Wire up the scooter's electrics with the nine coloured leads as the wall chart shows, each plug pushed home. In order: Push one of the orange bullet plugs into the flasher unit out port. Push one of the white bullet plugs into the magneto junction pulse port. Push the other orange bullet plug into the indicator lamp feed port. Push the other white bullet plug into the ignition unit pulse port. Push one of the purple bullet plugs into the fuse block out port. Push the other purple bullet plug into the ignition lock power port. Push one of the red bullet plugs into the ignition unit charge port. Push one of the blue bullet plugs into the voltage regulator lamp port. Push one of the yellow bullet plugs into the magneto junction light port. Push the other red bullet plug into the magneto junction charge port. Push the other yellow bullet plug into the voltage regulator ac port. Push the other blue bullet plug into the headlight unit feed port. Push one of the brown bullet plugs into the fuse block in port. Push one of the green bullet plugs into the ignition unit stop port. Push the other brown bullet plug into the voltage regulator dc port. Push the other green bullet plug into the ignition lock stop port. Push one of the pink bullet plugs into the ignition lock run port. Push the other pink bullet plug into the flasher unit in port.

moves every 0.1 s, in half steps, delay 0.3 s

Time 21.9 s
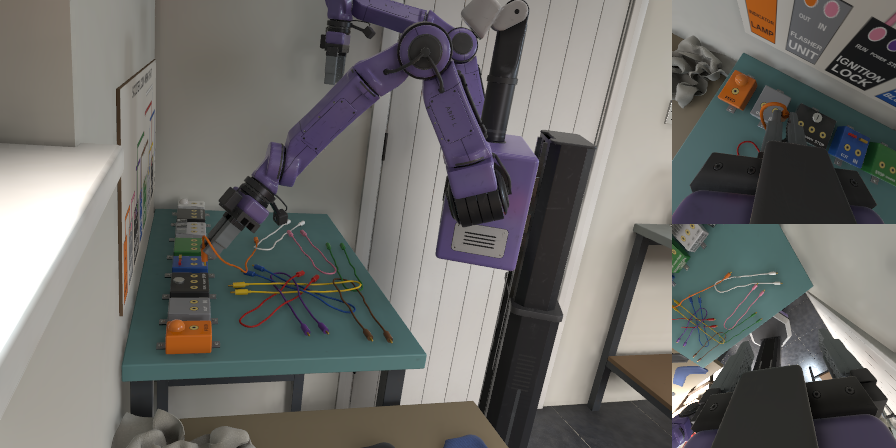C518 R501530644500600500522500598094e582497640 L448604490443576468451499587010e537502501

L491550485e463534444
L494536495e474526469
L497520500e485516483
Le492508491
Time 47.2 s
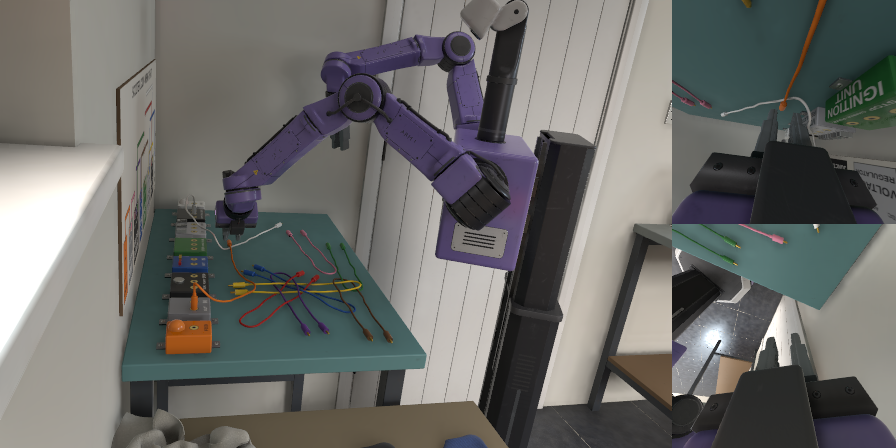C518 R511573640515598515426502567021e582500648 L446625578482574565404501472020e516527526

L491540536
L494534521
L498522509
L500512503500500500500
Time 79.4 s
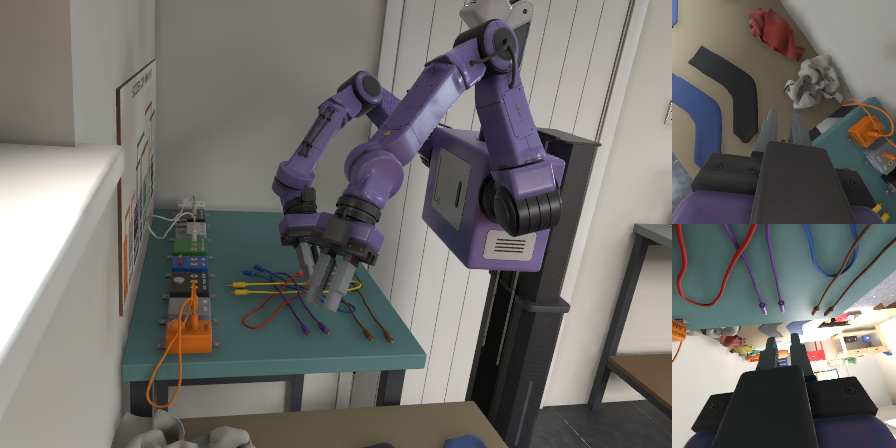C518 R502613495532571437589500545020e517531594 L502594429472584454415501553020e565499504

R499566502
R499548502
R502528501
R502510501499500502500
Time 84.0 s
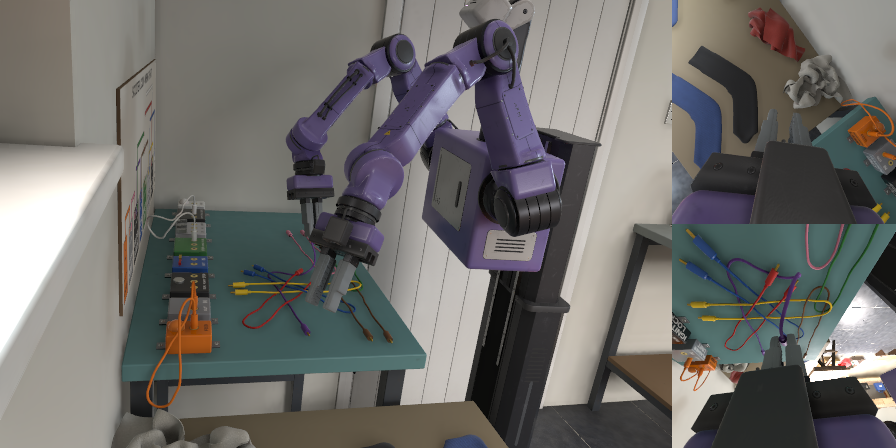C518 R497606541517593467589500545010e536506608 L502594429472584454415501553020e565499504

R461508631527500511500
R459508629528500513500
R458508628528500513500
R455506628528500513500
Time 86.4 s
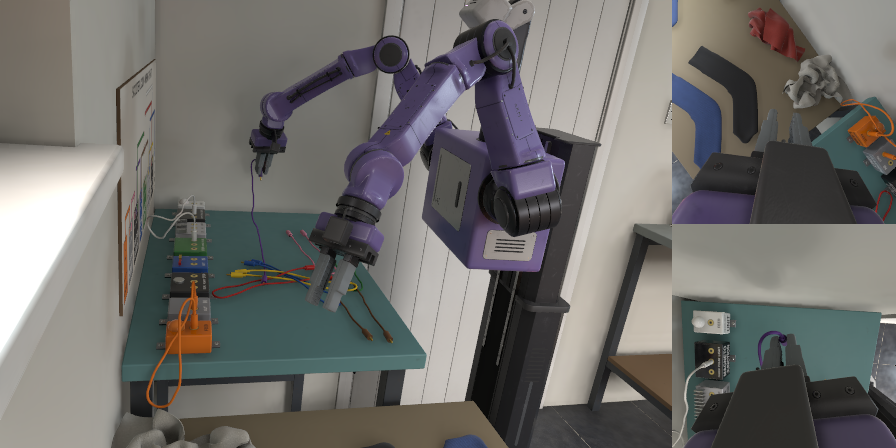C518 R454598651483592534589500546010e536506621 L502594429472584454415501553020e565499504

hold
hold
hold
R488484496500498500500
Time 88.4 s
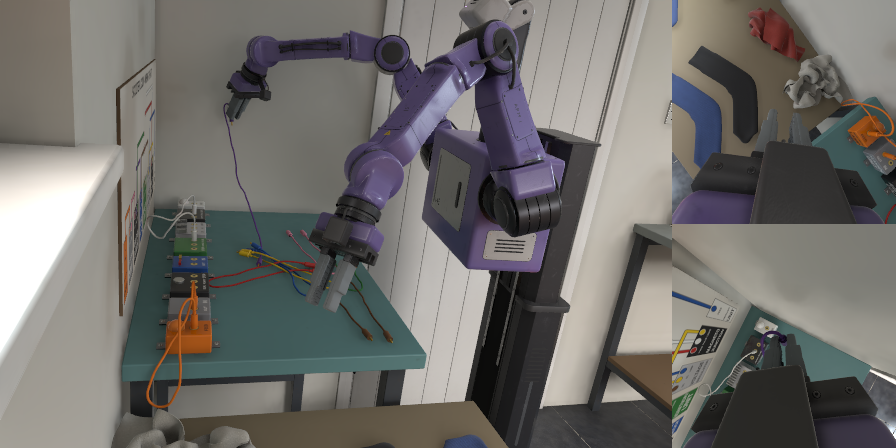C518 R431559648460586532563500578010e537506627 L502594429472584454415501553020e565499504

R487426494502486504500
R491452495
hold
hold
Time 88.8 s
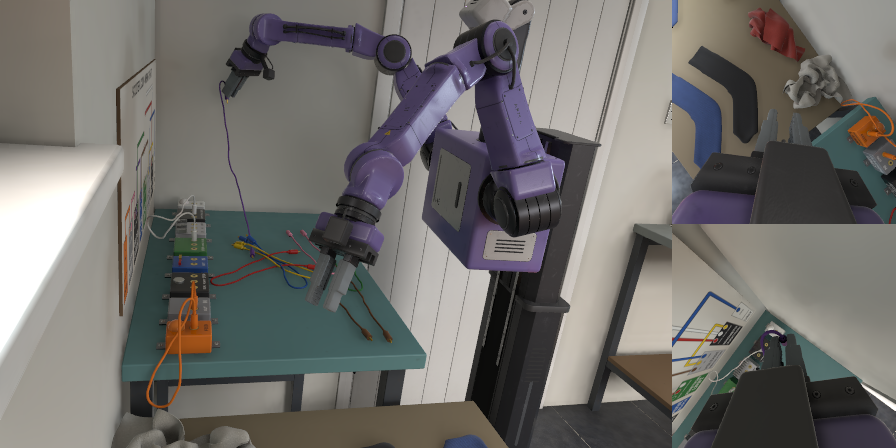C518 R427544647452583528550500587010e537507630 L502594429472584454415501553020e565499504

R500496500
hold
hold
hold
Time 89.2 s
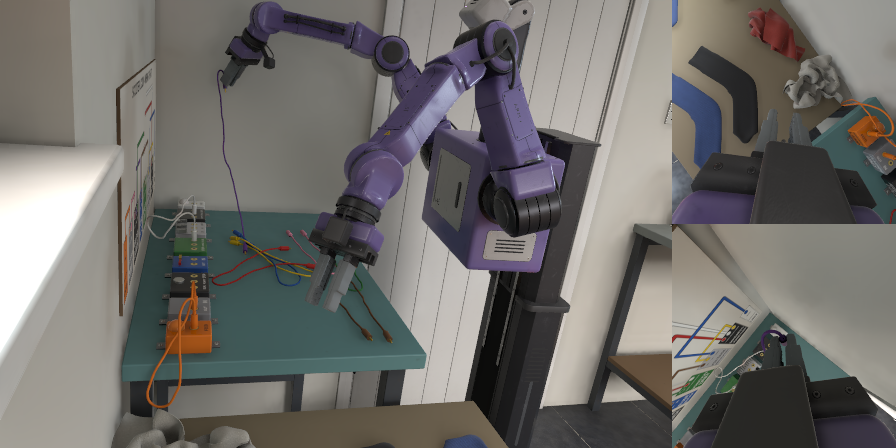C518 R426538647450583526547500588010e536507629 L502594429472584454415501553020e565499504

hold
hold
hold
hold
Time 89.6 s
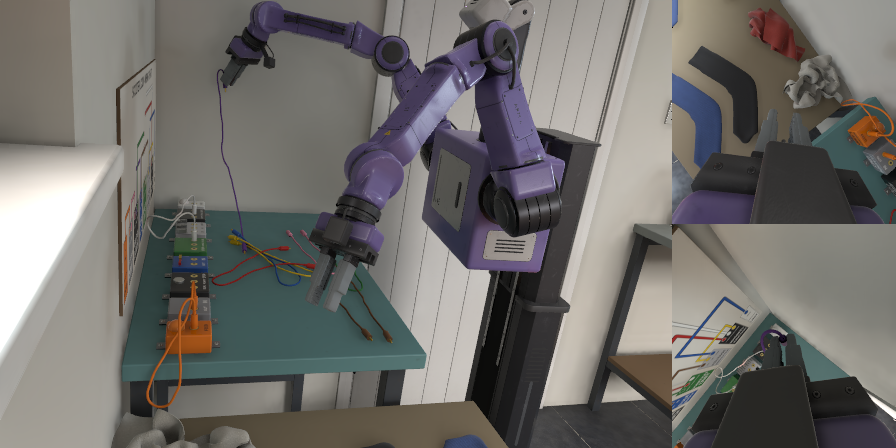C518 R426537647450583526547500588010e536507629 L502594429472584454415501553020e565499504

hold
hold
hold
hold
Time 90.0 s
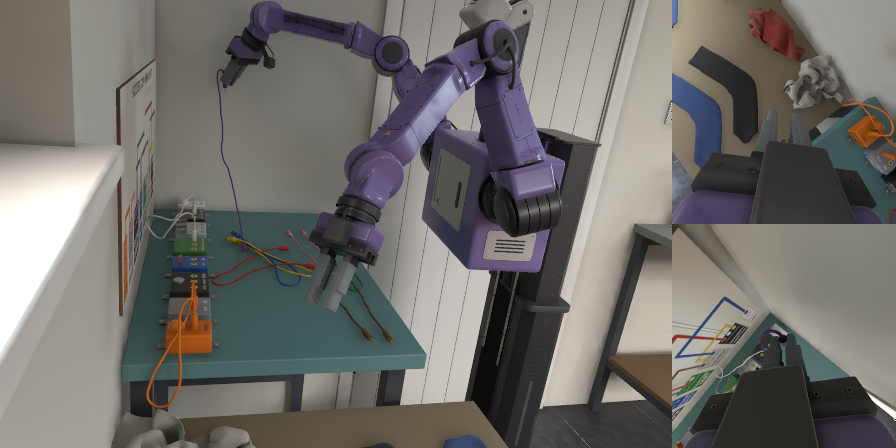C518 R426537647450583526547500588010e536507629 L502594429472584454415501553020e565499504

hold
hold
hold
hold
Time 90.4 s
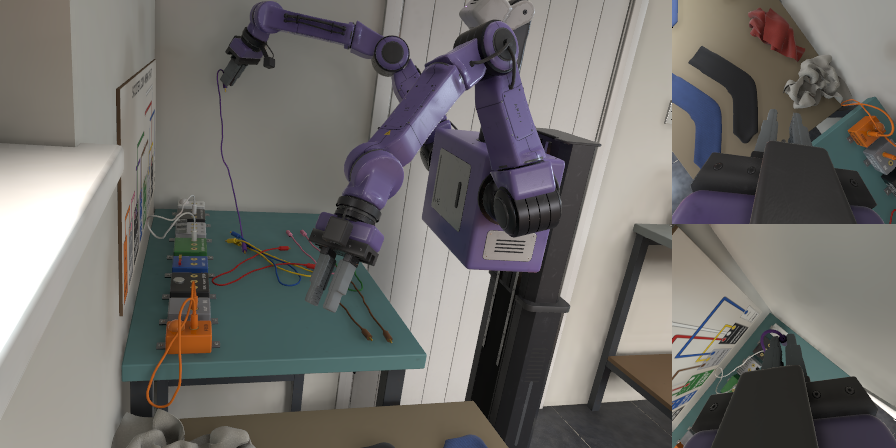C518 R426538647450583526547500588010e536507629 L502594429472584454415501553020e565499504

hold
hold
hold
hold
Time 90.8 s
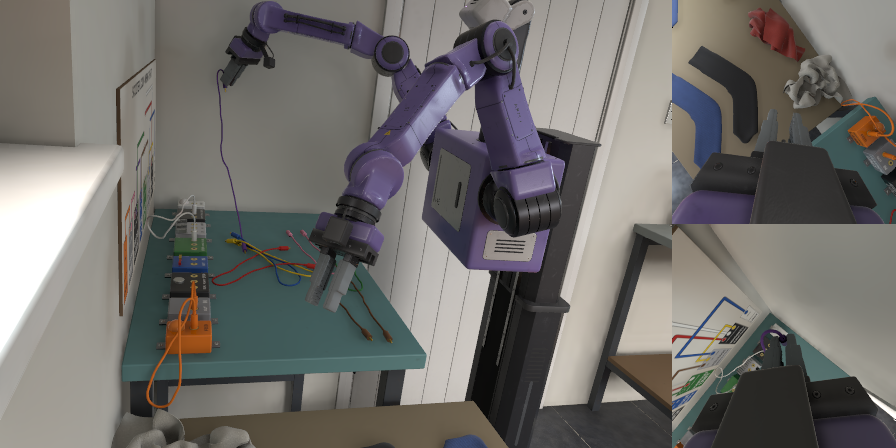C518 R426538647450583526547500588010e536507629 L502594429472584454415501553020e565499504

hold
hold
R500476497502494501500
R499452494502488501500
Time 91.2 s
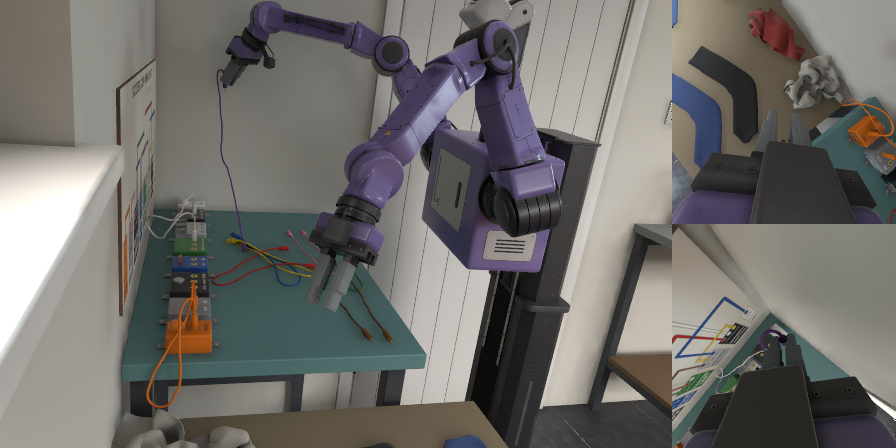C518 R426538647450583526547500588010e536507629 L502594429472584454415501553020e565499504

R498428490503480503500
R499416489503476503500
R499416489502476504500
R498424490500478503500
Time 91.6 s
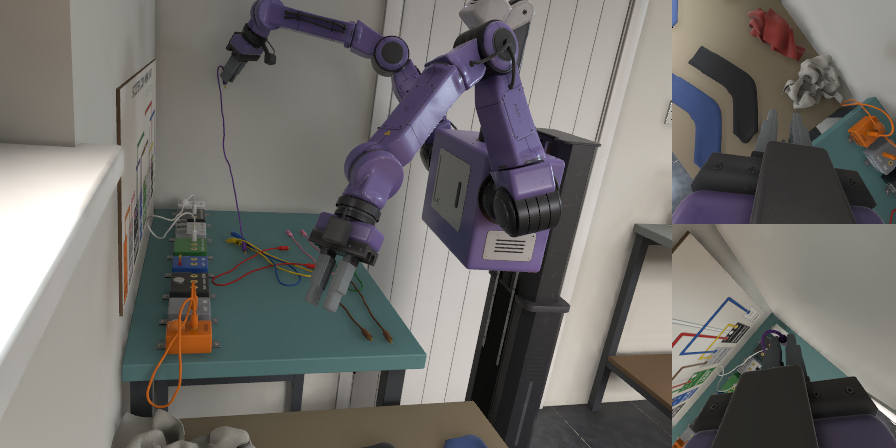C518 R426534646449582525544500590010e536507629 L502594429472584454415501553020e565499504

R498448493
R498470496
hold
hold
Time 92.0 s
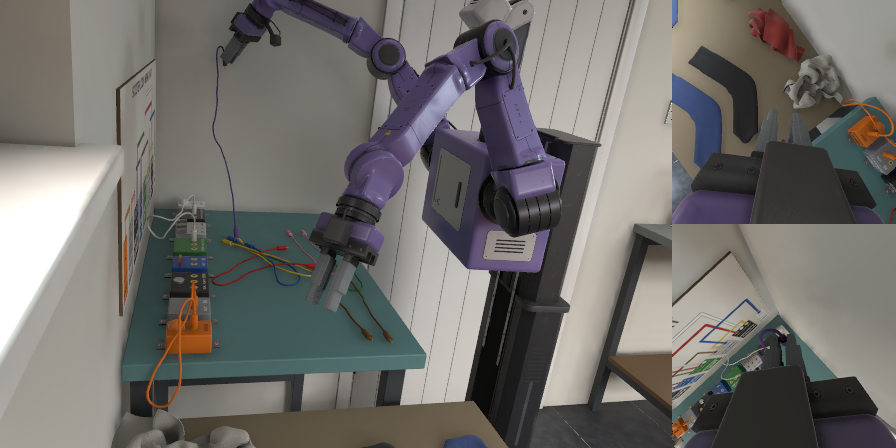C518 R426521644445581519533500595010e533509629 L502594429472584454415501553020e565499504

hold
hold
hold
hold
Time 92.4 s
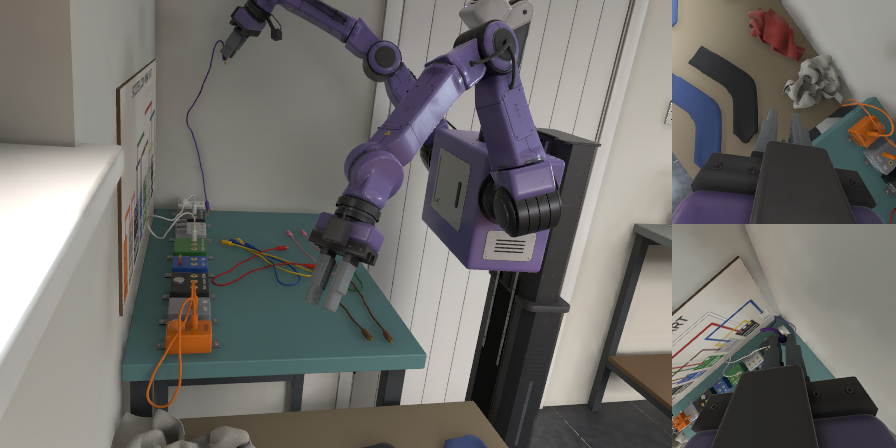C518 R426519644445581518531500595010e531511629 L502594429472584454415501553020e565499504

hold
hold
hold
hold
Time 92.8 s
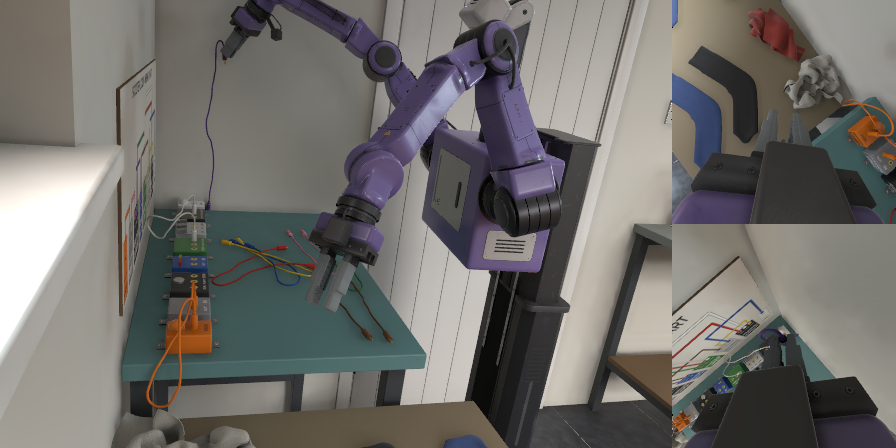C518 R426519644445581518531500595010e531511629 L502594429472584454415501553020e565499504

hold
hold
hold
hold
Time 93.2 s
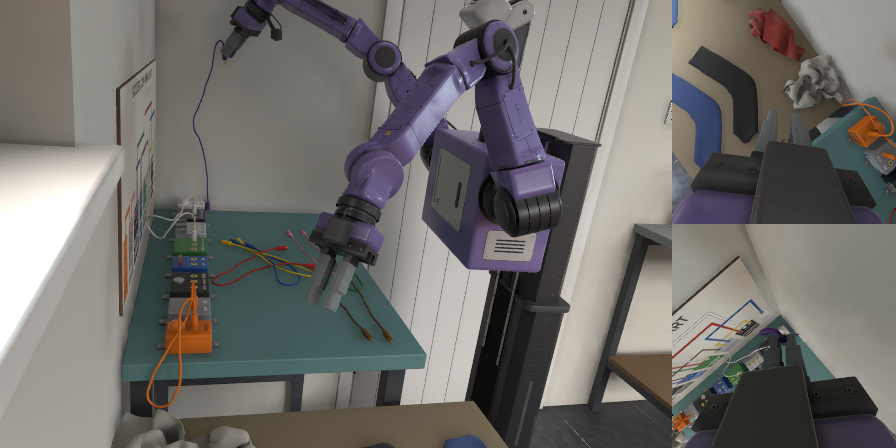C518 R426519644445581518531500595010e531511629 L502594429472584454415501553020e565499504

hold
hold
hold
hold
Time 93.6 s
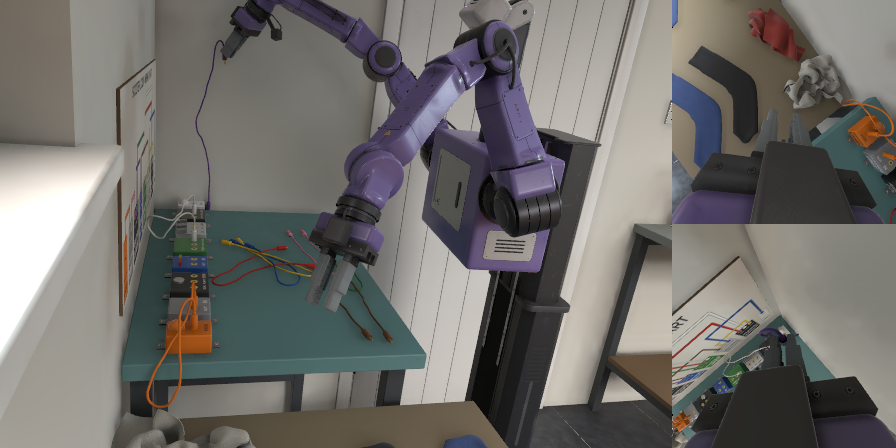C518 R426519644445581518531500595010e531511629 L502594429472584454415501553020e565499504

hold
hold
hold
hold
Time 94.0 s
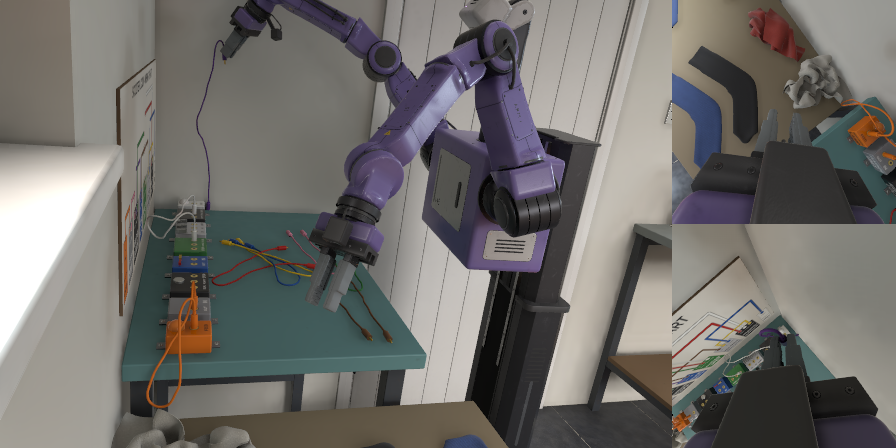C518 R426519644445581518531500595010e531511629 L502594429472584454415501553020e565499504

hold
hold
R522498495
R546496488500498500500
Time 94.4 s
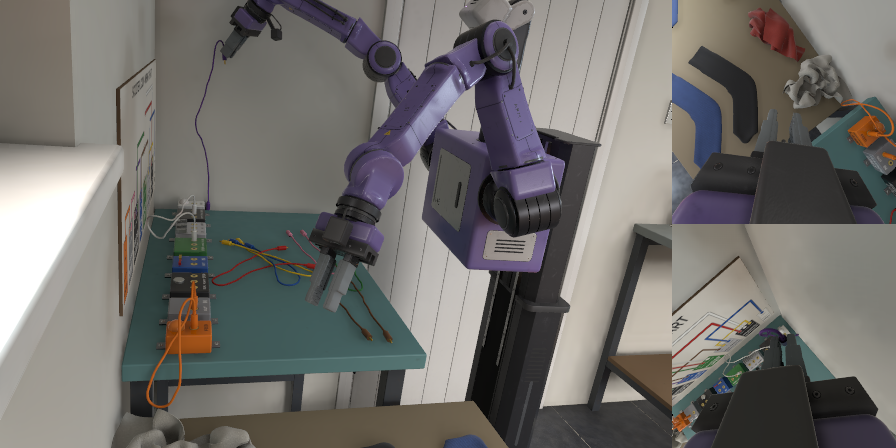C518 R426519644445581518531500595010e531511629 L502594429472584454415501553020e565499504

R573492480500496500500
R594492473500492500500e616438532
R592498469500490500500e610452535
R579506469500490500500e589476559
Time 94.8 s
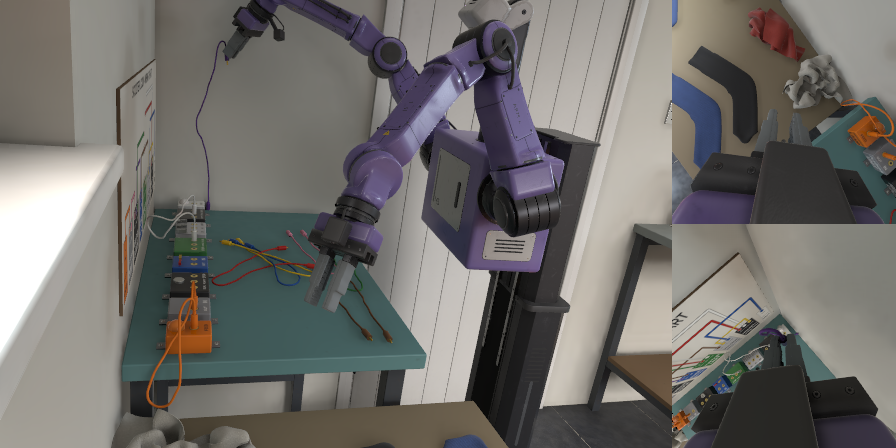C518 R429519643444581518530500595010e535508629 L502594429472584454415501553020e565499504

R566516466500488497500e550518603
R564520459500486500500e528548634
R566524451500484503500e515568641
R566528441501482506500e511570617
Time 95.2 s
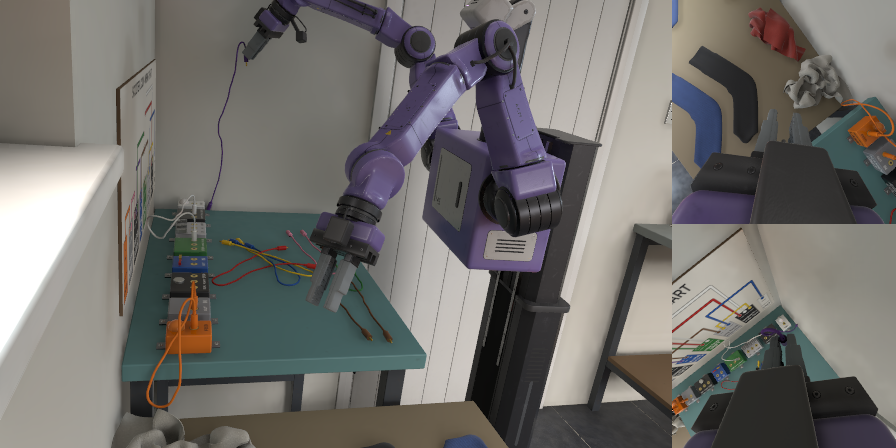C518 R442518639443581516526500597010e552500635 L502594429472584454415501553020e565499504

R561538431501482506500e504564591
R550552422499480504500e494558567
R536564418500480503500e483554553
R523574418499478502500e472554541
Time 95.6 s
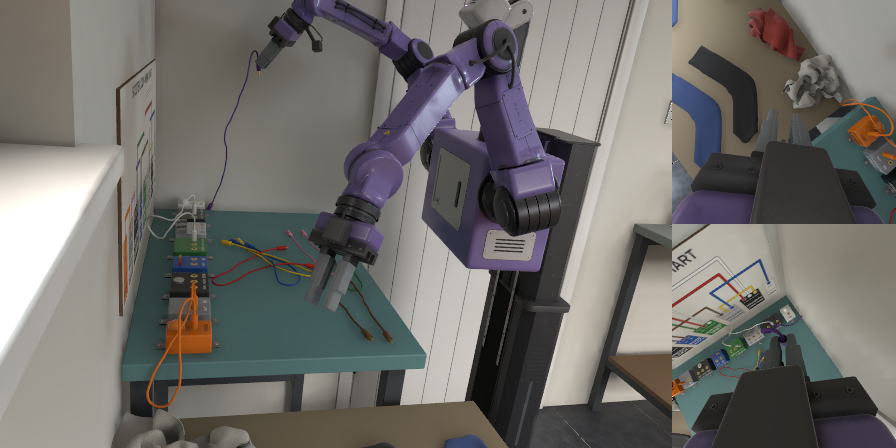C518 R452523631441580511517500598010e556508655 L502594430472584454415501553020e565499504

R516576420500478503500e464554532
R512578419500478503500e459554526
R510576418500480503500e458546517
R506576417497480503500e461534507
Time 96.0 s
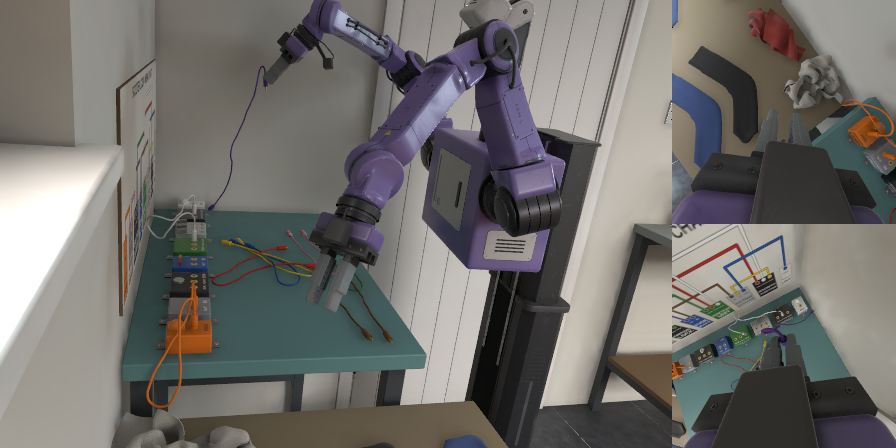C518 R458533618439579504507499600010e554516664 L502594429472584454415501553020e565499504

R501576416497480503500e467522499
R496576417497478503500e469514490
R491576416500478503500e467508484
R487574415500478503500e462506477
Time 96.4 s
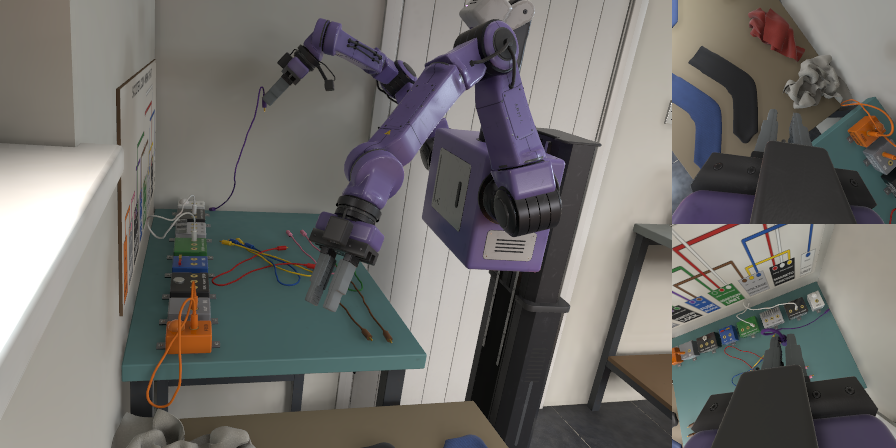C518 R459545605437578498496499600010e548523667 L502594429472584454415501553020e565499504

R483574414499478504500
R480574414497478503500
R478574416497478503500
R477574417497478503500
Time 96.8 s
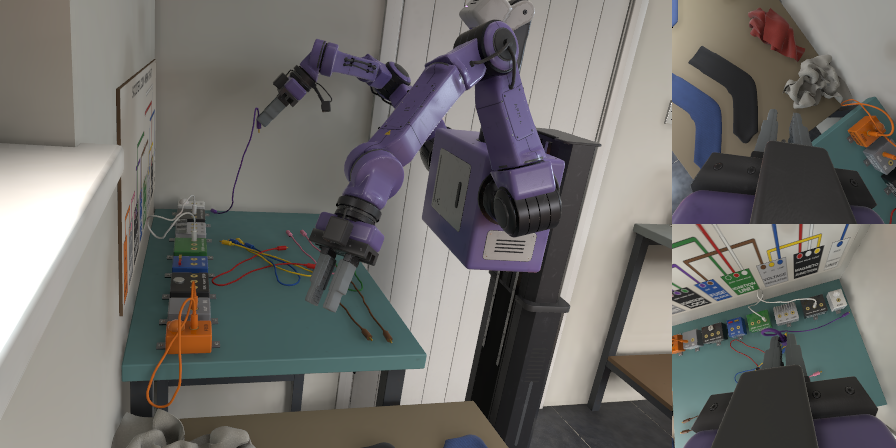C518 R458556593437577491485499599010e543525665 L502594429472584454415501553020e565499504

R474574417499478504500
R474574417499478504500
R473574416499478504500
R473572416497480503500
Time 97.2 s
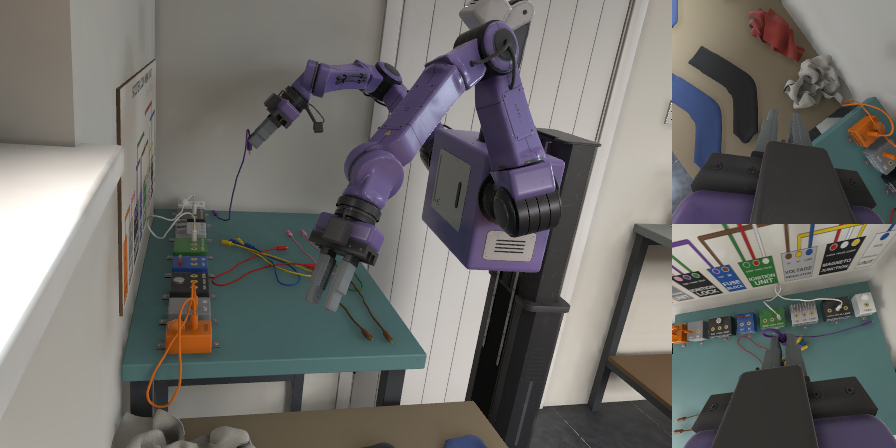C518 R454569578437576482472500596010e534526658 L502594429472584454415501553020e565500504

R473572416497480503500
R472570418497480503500
R471570415497478503500
R468568415497478503500e448534440
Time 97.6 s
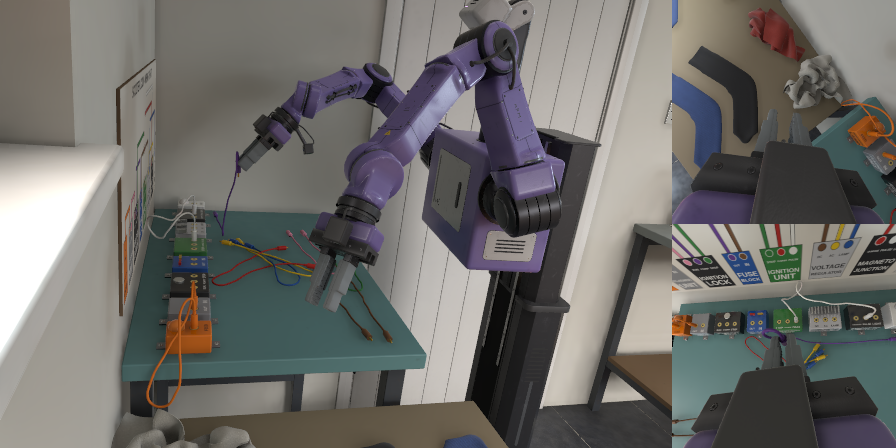C518 R450579567438575476463500593010e528527652 L502594429472584454415501553020e565500504

R467566414499478504500e448540437
R465562413499480504500
R461560412499480504500
R460564416497482503500
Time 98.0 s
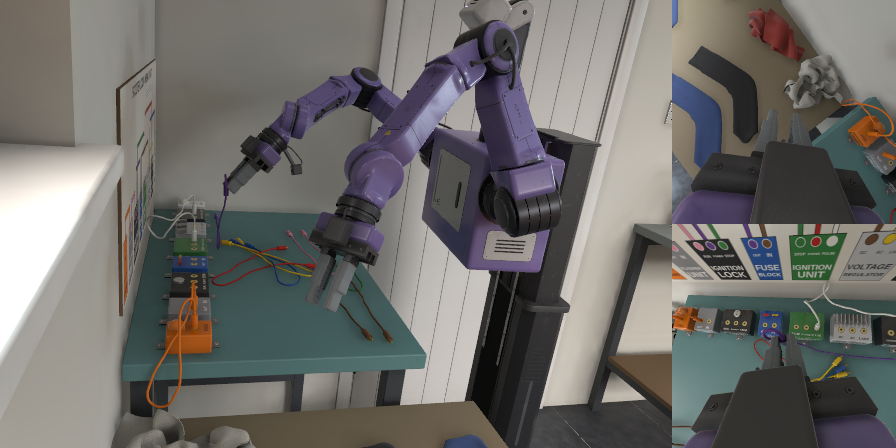C518 R446590553441574468453500588010e521530643 L502594429472584454415501553020e565500504

R461570424497484503500
R465578438497486503500
R470582455e474556453
R477578471e479552465
